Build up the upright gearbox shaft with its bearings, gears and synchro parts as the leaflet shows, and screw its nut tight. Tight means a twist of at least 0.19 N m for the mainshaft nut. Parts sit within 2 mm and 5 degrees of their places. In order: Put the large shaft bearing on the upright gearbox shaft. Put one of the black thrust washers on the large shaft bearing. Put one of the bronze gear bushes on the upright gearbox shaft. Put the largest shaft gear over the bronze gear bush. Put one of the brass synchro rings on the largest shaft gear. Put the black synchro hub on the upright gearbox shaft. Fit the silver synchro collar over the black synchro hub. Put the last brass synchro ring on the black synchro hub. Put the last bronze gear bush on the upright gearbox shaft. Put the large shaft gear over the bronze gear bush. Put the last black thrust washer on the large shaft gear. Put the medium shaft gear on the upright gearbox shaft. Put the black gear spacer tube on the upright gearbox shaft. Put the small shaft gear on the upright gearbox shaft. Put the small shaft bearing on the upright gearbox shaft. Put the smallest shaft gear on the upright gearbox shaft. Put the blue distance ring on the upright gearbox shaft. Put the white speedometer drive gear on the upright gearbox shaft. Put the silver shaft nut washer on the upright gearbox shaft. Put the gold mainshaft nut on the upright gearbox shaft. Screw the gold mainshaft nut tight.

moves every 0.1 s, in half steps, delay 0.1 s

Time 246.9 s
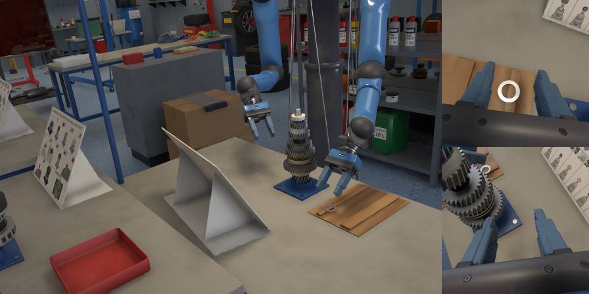C522 R524630581517564425402500478051e547595698 L564655518441564451436500577055e629589616

R481542505500516500500 L502520501
R490522503499508502500 L503510499
hold
hold
hold
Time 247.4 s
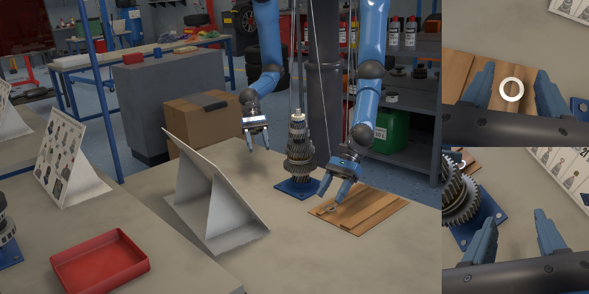C522 R519640582507564424400500491051e548594700 L565660518442564450435500576055e628588613

L499514502
L497526501
L497526501
L500522500
L502520501
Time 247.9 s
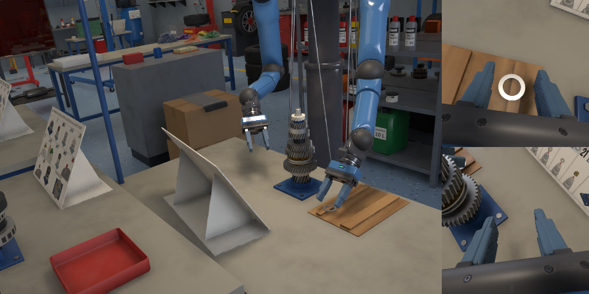C522 R519640582507564424400500491051e548594700 L564664518442564451436500576055e627587611

L502514501
L500508500
hold
hold
L500498500500498500472
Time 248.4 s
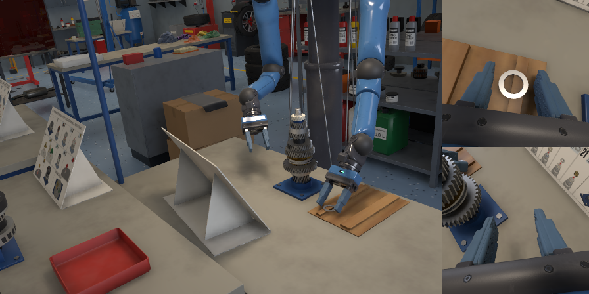C522 R519640582507564424400500491051e548594700 L565667518442564450436500576055e625585608

hold
hold
hold
hold
hold
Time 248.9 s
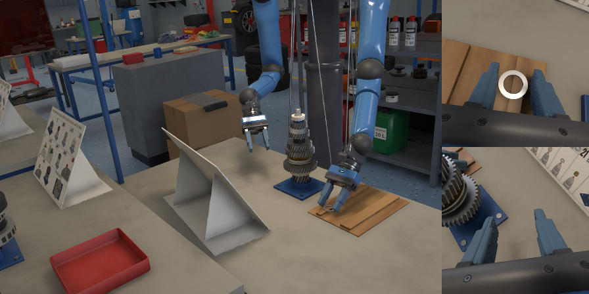C522 R519640582507564424400500491051e548594700 L565667518442564450435500576040e625586609

hold
hold
R481502503500504500500 L500484500
R463506507500506500500 L500466500500502500500
R444508510500508500500 L499450504
R432510514500510500500 L497436507
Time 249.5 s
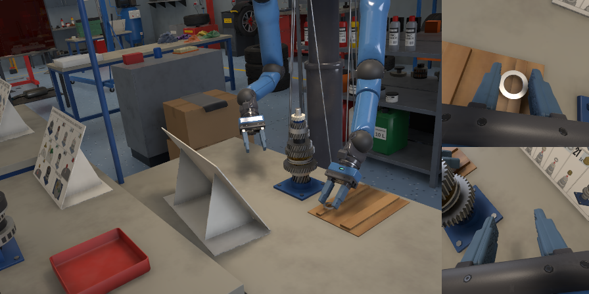C522 R515640583505564423400500493051e549594699 L565664518442564450435500576039e627587611

R423512515500512500500 L491418516500504500500
R419512515500514500500 L489404523500506500500
R418510517502514501500 L488402530500508500500
R417512519502512501500 L487402533499512502500
R415512518500512500500 L483402536499516502500
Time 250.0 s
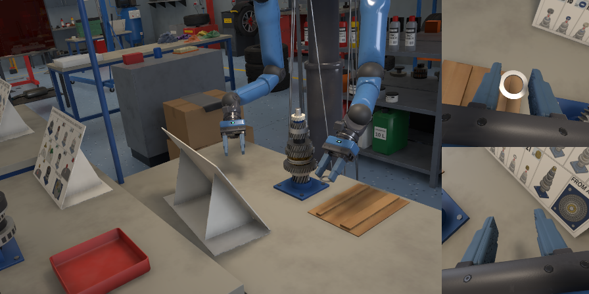C522 R494644587497564423400500504051e548595692 L563641523440565453438501579039e631592623

R418510517500512500500 L484404541502520501500
R417510514502512501500 L484406545502526501500
R418512512502510501500 L484408550500530500500
R418512511500510500500 L480410555500530500500
R416512510499510502500 L478414560502530501500
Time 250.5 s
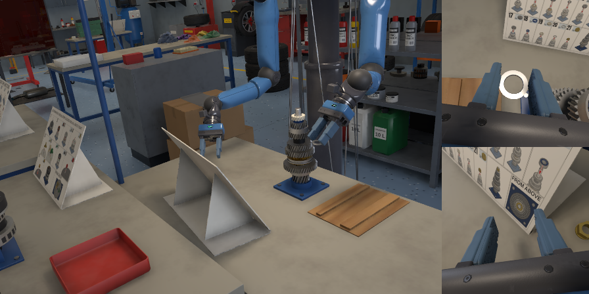C522 R471647592489564424401501514051e541596683 L559614535432565465455501589039e632593626

R416512510501510503500 L473420567502530501500
R419512509502510501500 L470430574499528502500
R426512507500508500500 L468450575499522502500
R436510505500506500500 L469472574502516501500
R452506502502506501500 L476492561502510501500
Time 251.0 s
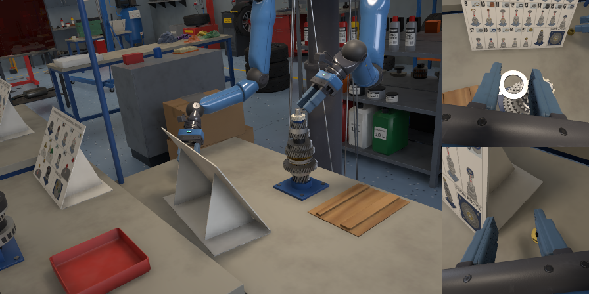C522 R448651595483564425403500523051e527595676 L553594554426564482477501597039e631593627

R467504502 L485504543
R484502502500502500500 L493504523
L498502506500502500500
L500500500
hold
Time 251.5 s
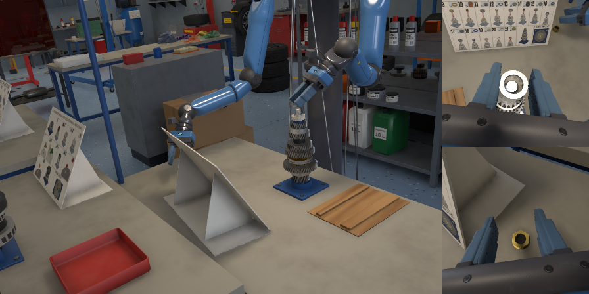C522 R440652595481564426403500526051e521593674 L549594564425565486482500598039e632594631

L500500500
L500506500
L500514500
L500516500
L502516501
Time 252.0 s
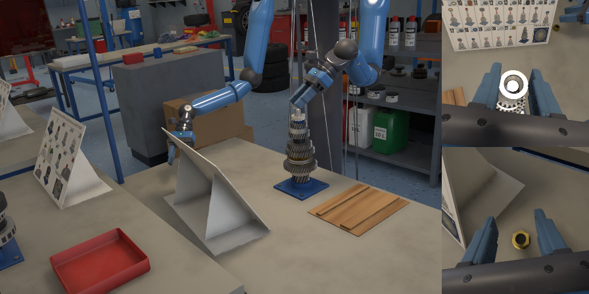C522 R440652595481564426403500526051e521593674 L549596564425565486482500598039e632594631

L502518501
L500518500
L500516500
L500514500
L500508500
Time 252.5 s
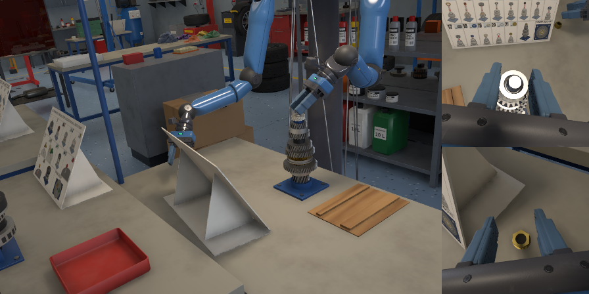C522 R441652595481564426403500526051e521593674 L549601564425565486482500598039e633595633

hold
hold
L502500501500500500516
hold
hold
hold
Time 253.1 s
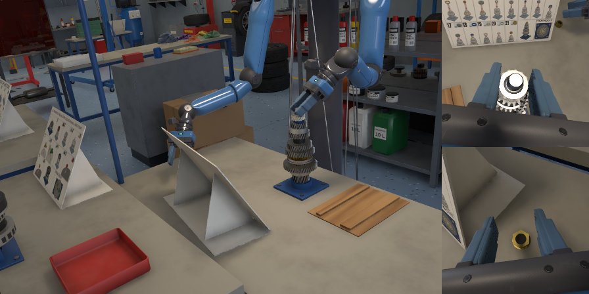C522 R441652595481564426403500526051e521593674 L550602564425565486482500598045e634595634

hold
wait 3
R500504500 L512492503
R500510500 L526482506
R500514500 L542474508
R502516501 L556468511500500500491
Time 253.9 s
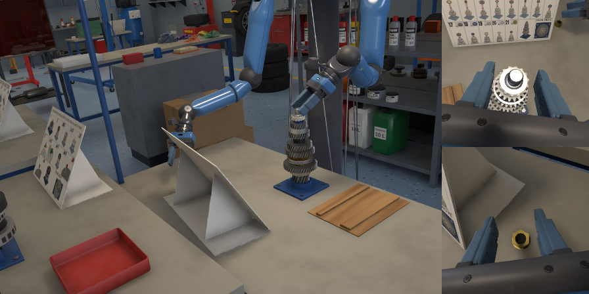C522 R440653595481564426403500526051e521593673 L552600564425564486482500598055e635595634

R502516501 L568458514
R500516500 L576450515
R500514500 L576448515
R500512500 L568450514
R500510500 L551462512
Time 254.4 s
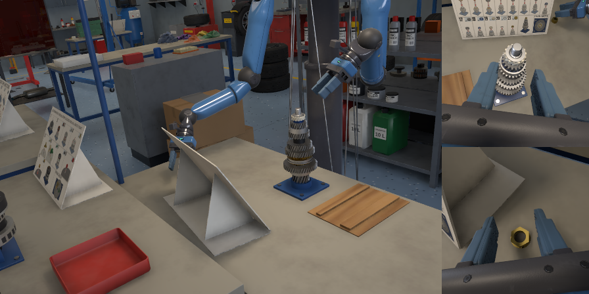C522 R441657595481564426403500526051e519593673 L571588567425564486482500598046e639595637

R500508500 L534474507
L516486502
L504494500
hold
hold
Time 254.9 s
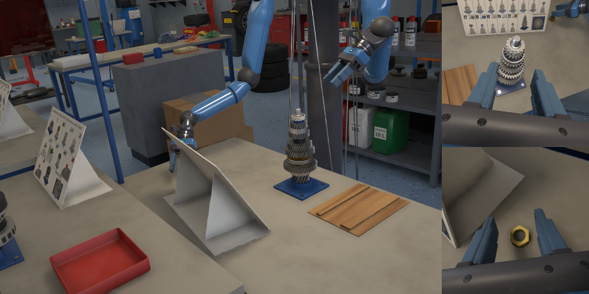C522 R441659595481564426403500526051e519593672 L579582569425564486482500598046e639595636

R500502500500506500500
R500506500500512500500
R500508500500516500500
R498510499500516500500
R500514500500514500500
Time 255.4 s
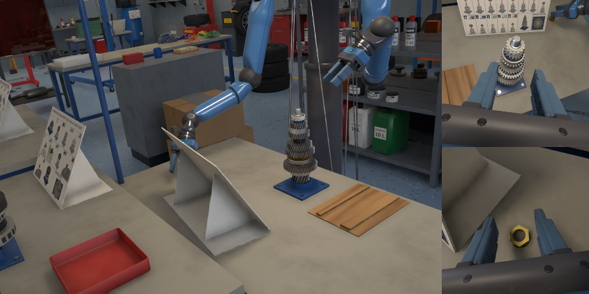C522 R440660595475564428406500533051e521593673 L579582569425564486482500598046e639595636

R500518500500510500500
R499524502500506500500
R497524501
R500522500
R500518500
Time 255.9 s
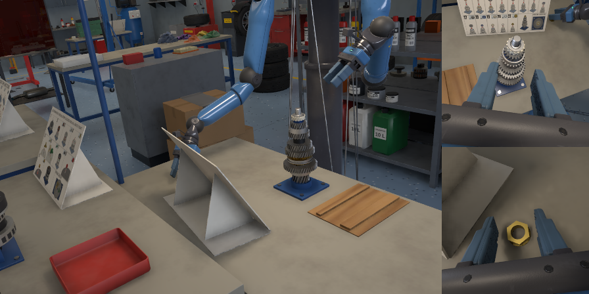C522 R440666595469564430409500540051e521593672 L579582569425564486482500598046e639595636

R500510500
R500502500
hold
R502500501500500500460
R500500500500500500460
R500500500500500500460
hold
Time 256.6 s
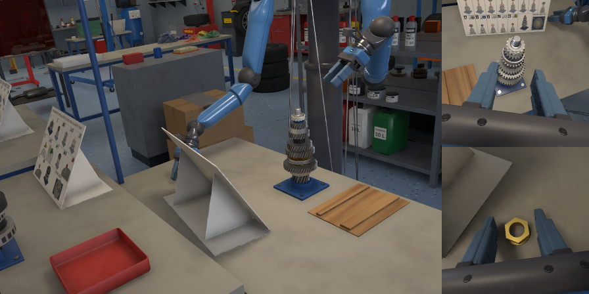C522 R440669595469564430409500540051e519593671 L579582569425564486482500598046e639595636

R500498500500500500465
hold
hold
hold
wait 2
R499482502
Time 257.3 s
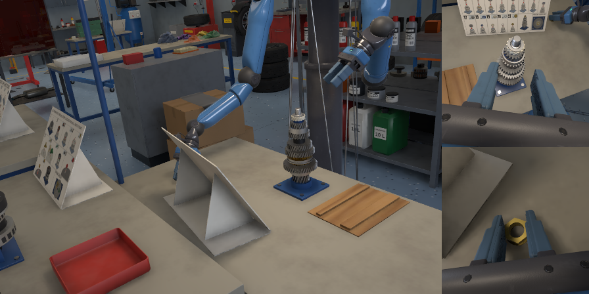C522 R440669595469564430409500540030e519593671 L579582569425564486482500598046e639595636

R502466501
R504456500
R511448500500496500500
R529434498500492500500
R546422497500488500500
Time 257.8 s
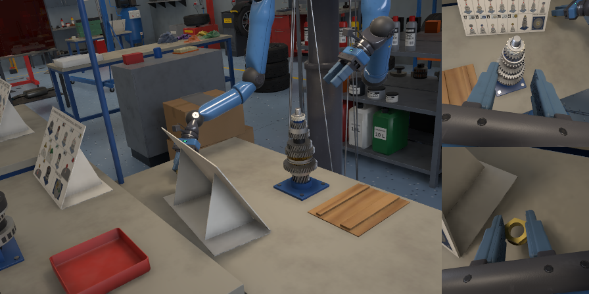C522 R442657595470564430408500539030e524594674 L579582569425564486482500598046e639595636

R558416495500484500500
R568414492498482499500
R576420487498478499500
R580426482500474500500
R585432476498472499500
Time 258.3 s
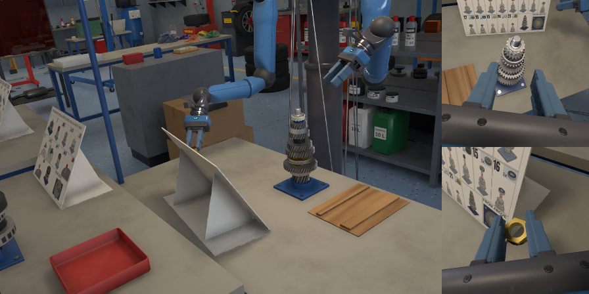C522 R460635593482565426403500523030e536596680 L579582569425564486482500598046e639595636

R592436470498468499500
R595444467498466499500
R596448465498464499500
R598452464501462498500
R599452462501462498500
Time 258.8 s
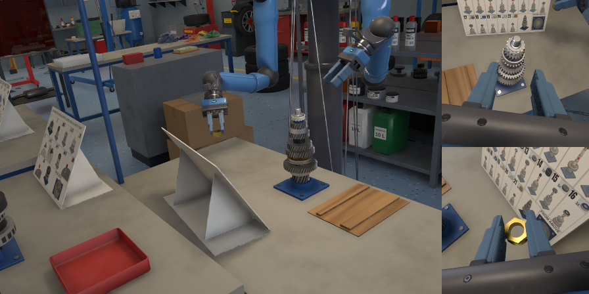C522 R485619584505564424400500493030e540596683 L579582569425564486482500598046e639595636

R599454462498462499500
R601454463498464499500
R602452465498464499500
R599452468498462499500
R600452471501462498500
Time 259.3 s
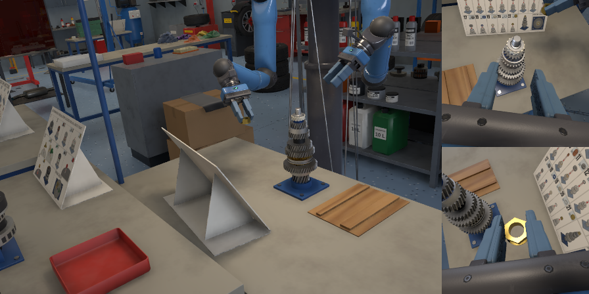C522 R513606574530564430408499460030e537596678 L579582569425565486482500598046e639595636

R600452471501464498500
R602452472498466499500
R601454473498468499500
R600464475501470498500
R594476475501474498500
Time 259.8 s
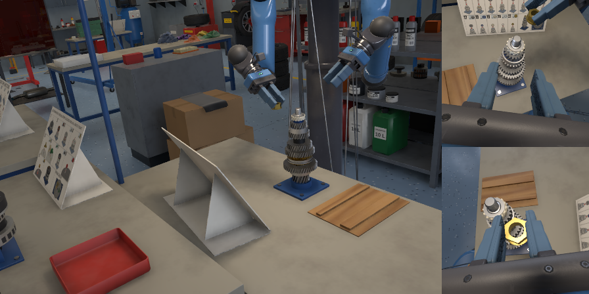C522 R540594566550565443425500434030e534594667 L579582569425565486482500598046e639595636

R573490479498484499500
R551502486498492499500
R526504493
hold
hold
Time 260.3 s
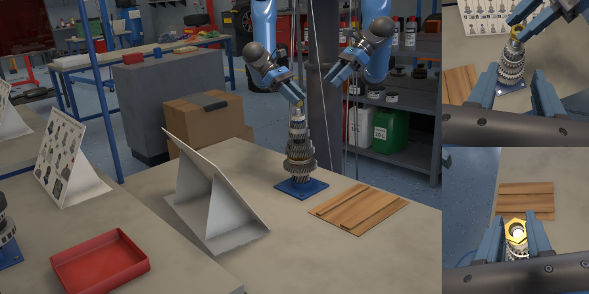C522 R554592562556564448433500426030e536593661 L579582569425564486482500598046e639595636

R500500500
hold
R502506501
R502512501
R500516500
R499516502
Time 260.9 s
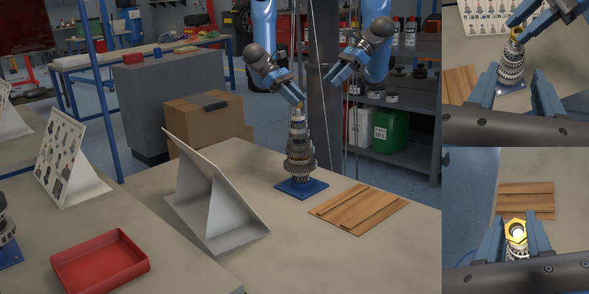C522 R555594562557564448433500426030e536593662 L579582569425564486482500598046e639595636

R499516502
R500516500
R500510500
hold
hold
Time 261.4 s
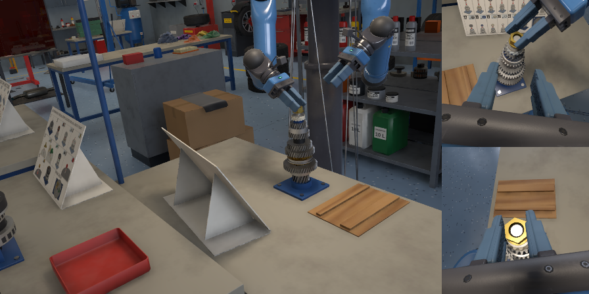C522 R554598562557564448433500426030e537594664 L579582569425564486482500598046e639595636

R500500500500500500516
hold
hold
hold
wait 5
R490492509
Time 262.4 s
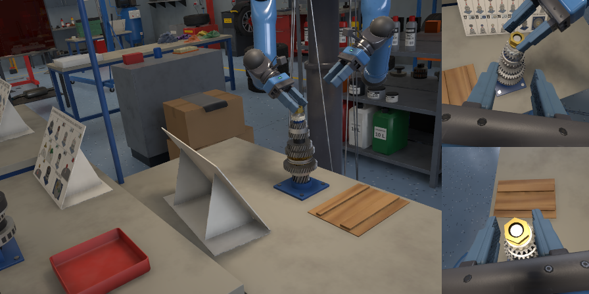C522 R554598562557564448433500426046e537594663 L579582569425564486482500598046e639595636

R480484518
R470476527
R463470533
R463474533
R467482530
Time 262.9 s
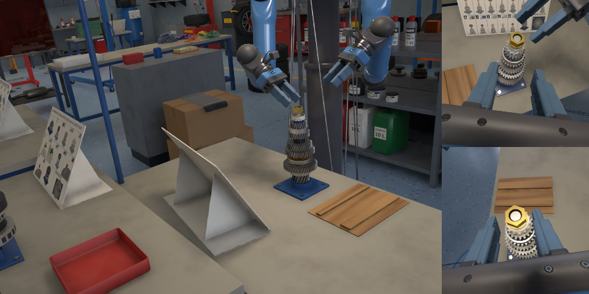C522 R548593568557564448433500426046e535594665 L579582569425564486482500598046e639595636

R471490525
R477496521
R487500512
R496500505
hold
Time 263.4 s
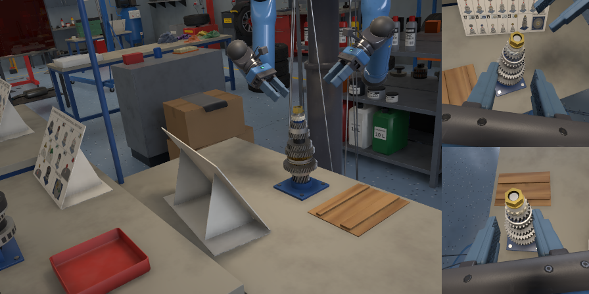C522 R541591574557564448433500426046e534594668 L579582569425564486482500598046e639595636

hold
B499500500
B492501500
B478503500
B463505500
B452506501
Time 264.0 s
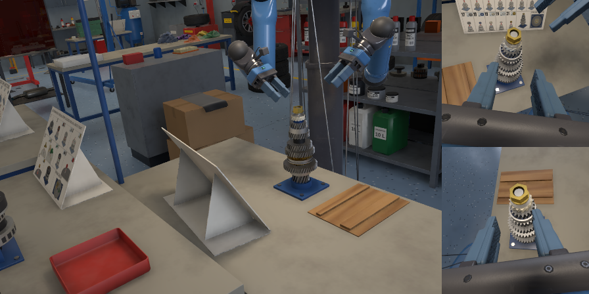C522 R543592578557564449433501426046e536594671 L581583573425565487482499598046e641595640

B446507501
B445507501
B451506500
L497504492 B462505500
B476504500
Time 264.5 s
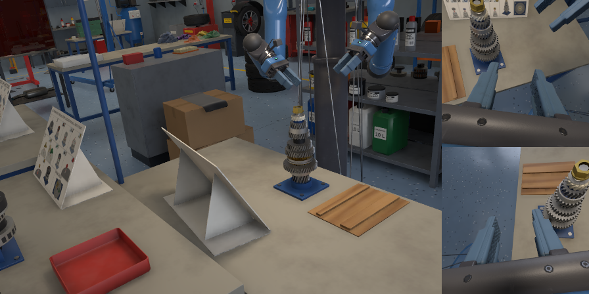C522 R558590607556564448433499426046e549594697 L596581602425564486482501598046e654595666

B490501500
hold
hold
hold
hold
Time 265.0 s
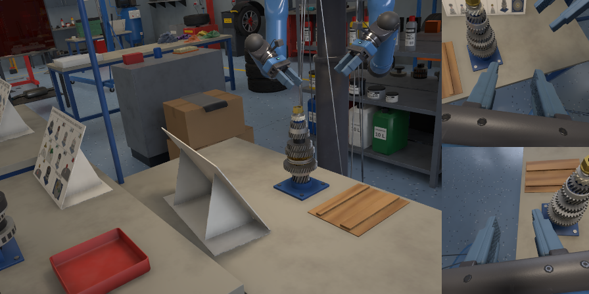C522 R559591608557564449433500426046e552594702 L597582603425565486482500598046e657595671

hold
hold
hold
hold
L486512481501498492497
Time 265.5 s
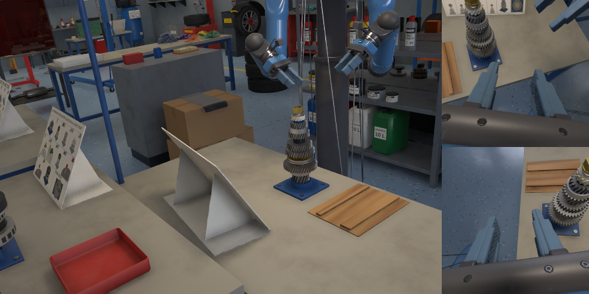C522 R559591609557564448433500426046e552594703 L598582604425564486482500598046e657595671

L475524466504496484500
L464534451505494476500
L453540440507492471500
L445540433507490471500
L441536431506490470500
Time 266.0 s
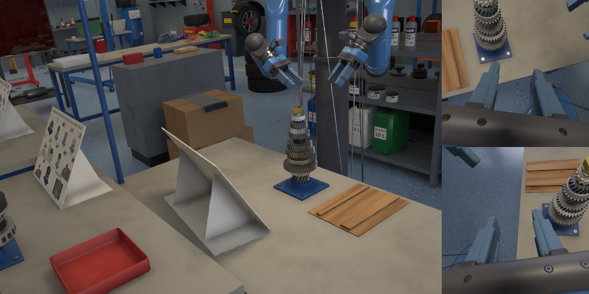C522 R559591609557564448433500426046e552594702 L588590592440579486477499597043e651593660

L437526436508492469500
L435516442509494467500
L436504449509496467500
L437496453509496467500
L438492456510496465500
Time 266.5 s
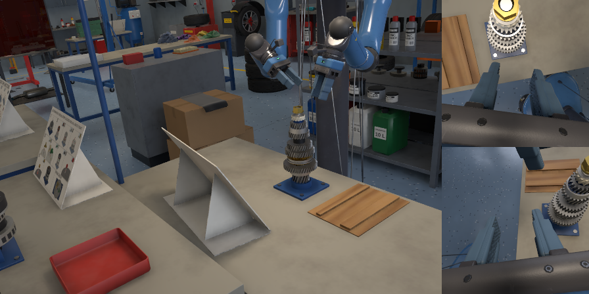C522 R559591609557564448433500426046e552594702 L570595576467594491471500596043e632581640

L439490459509498467500
L444492463509500471500
L452494468508498473500
L465500475506498479500
L476504484503500488500
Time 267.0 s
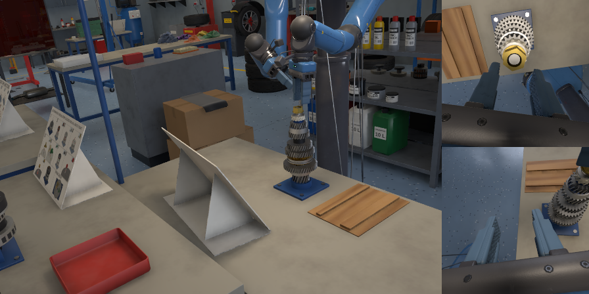C522 R559591609557564448433500426046e552594702 L554594566496600499469500595043e610556625

L490504492500500494500
hold
hold
hold
L500512500
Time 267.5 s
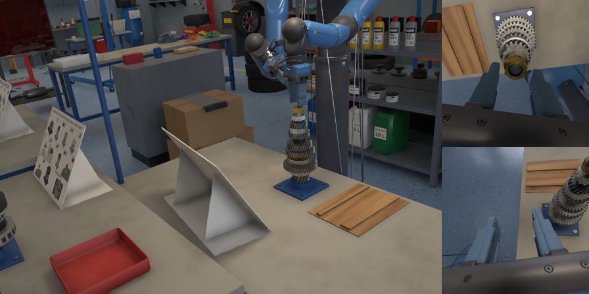C522 R559591609557564449433500426046e552594702 L552595564501600500469500595043e605547623

L500522500
L500524500
L500522500
hold
hold
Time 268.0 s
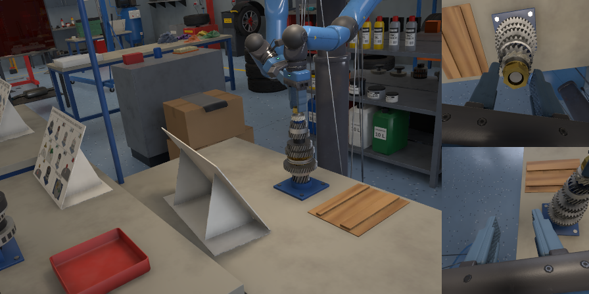C522 R559591609557564449433500426046e552594702 L552600564501600500469500595043e606547623

L500500500
hold
L499500502500500500477
hold
hold
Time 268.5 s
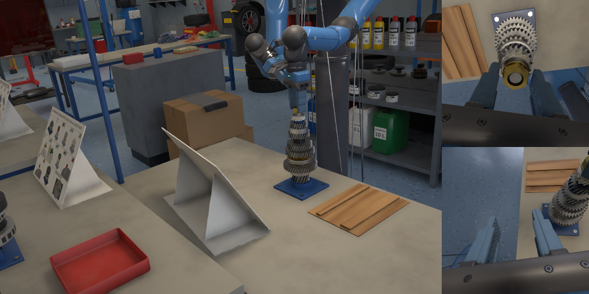C522 R559591609557564449433500426046e552594702 L552601564501600500469500595043e606548623

hold
hold
hold
L502498501500508500500
L500498500500544500500
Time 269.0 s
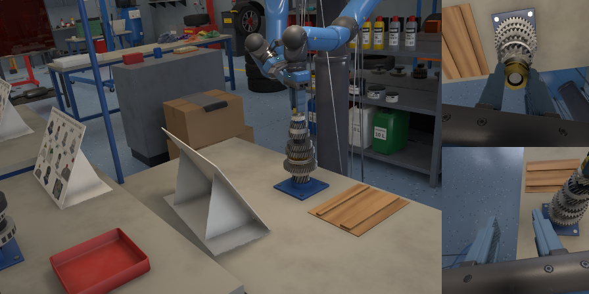C522 R559591609557564449433500426046e552594702 L552601564500600500470500595030e606548623

L500500500500582500500
L500500500500600500500
L500500500502602501500
L500500500502602501500
L500500500500604500500
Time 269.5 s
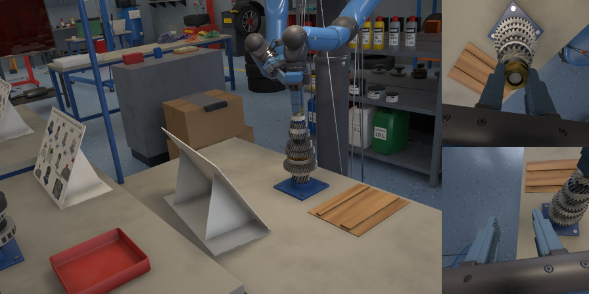C522 R559591609557564449433500426046e552594702 L552601564500600500549500587030e606548623

L500500500500604500500
L501500498500602500500
L501500498500602500500
L501500498500602500500
L501500498500604500500
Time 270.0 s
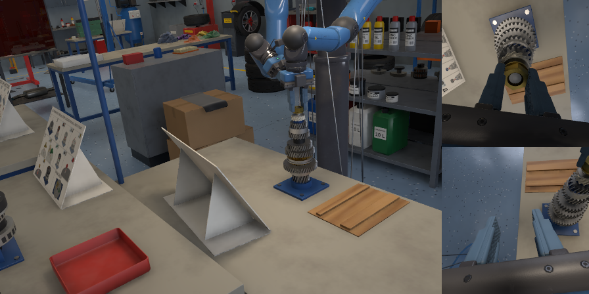C522 R559591609557564448433500426046e552594702 L552601564500600500600500507030e606548623

L501500498501604498500
L500500500501602498500
L500500500500602500500
L500500500500604500500
L500500500500604500500
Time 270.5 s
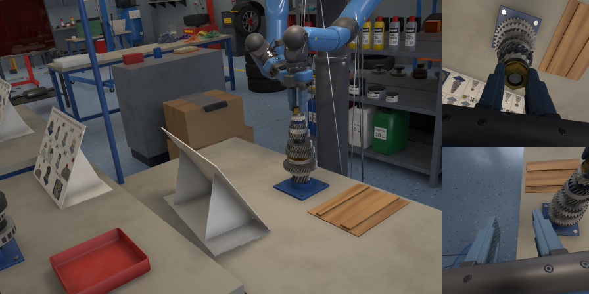C522 R559591609557564449433500426046e552594702 L552601564500600500560500420030e606548623

L500500500500602500500
L500500500500602500500
L500500500500602500500
L500500500500604500500
L500498500500604500500
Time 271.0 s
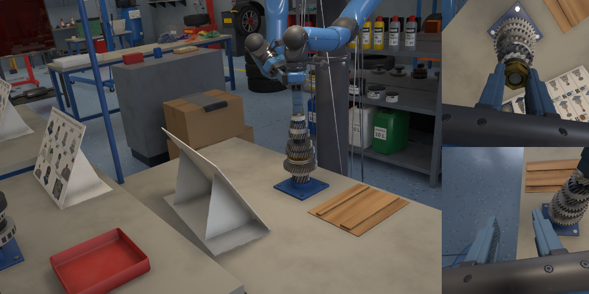C522 R559591609557564449433500426046e552594702 L552601564500600500466500406030e606548623

L500498500500602500500
L500500500500602500500
L500500500500604500500
L500500500500604500500
L500500500500596500500
